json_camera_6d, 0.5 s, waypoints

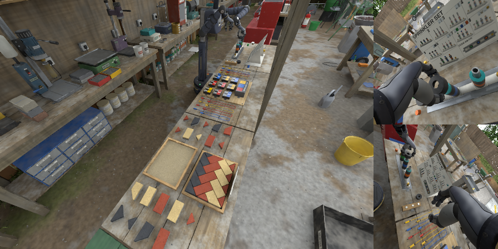R 459 -1052 1726, 5 69 72, 95 -26 18, 27, tips 15 26 124, 23 68 126, 7 68 125, -10 40 66, -21 39 59. L 744 -1205 2138, 5 69 72, -94 -22 27, 47, tips 15 -15 125, 24 -77 125, 6 -77 125, -10 -43 56, -22 -42 51. Base. Camera 959, -5 -69 -72
{"right": {"position": [0.459, -1.052, 1.726], "rotation": [-0.314, -0.678, 0.665, 0.948, -0.262, 0.181], "gripper": 0.027, "thumb": [0.015, 0.026, 0.124], "index": [0.023, 0.068, 0.126], "middle": [0.007, 0.068, 0.125], "ring": [-0.010, 0.040, 0.066], "little": [-0.021, 0.039, 0.059]}, "left": {"position": [0.744, -1.205, 2.138], "rotation": [-0.341, 0.686, -0.642, -0.939, -0.215, 0.268], "gripper": 0.047, "thumb": [0.015, -0.015, 0.125], "index": [0.024, -0.077, 0.125], "middle": [0.006, -0.077, 0.125], "ring": [-0.010, -0.043, 0.056], "little": [-0.022, -0.042, 0.051]}, "base": [0.000, 0.000, 0.000]}

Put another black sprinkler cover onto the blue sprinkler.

{"right": {"position": [0.460, -1.052, 1.726], "rotation": [-0.314, -0.678, 0.665, 0.948, -0.262, 0.181], "gripper": 0.027, "thumb": [0.015, 0.026, 0.124], "index": [0.023, 0.068, 0.126], "middle": [0.007, 0.068, 0.125], "ring": [-0.010, 0.040, 0.065], "little": [-0.021, 0.039, 0.059]}, "left": {"position": [0.744, -1.174, 2.171], "rotation": [-0.345, 0.689, -0.638, -0.937, -0.215, 0.274], "gripper": 0.032, "thumb": [0.016, -0.032, 0.121], "index": [0.023, -0.069, 0.124], "middle": [0.006, -0.068, 0.123], "ring": [-0.010, -0.043, 0.056], "little": [-0.021, -0.041, 0.051]}, "base": [0.000, 0.000, 0.000]}
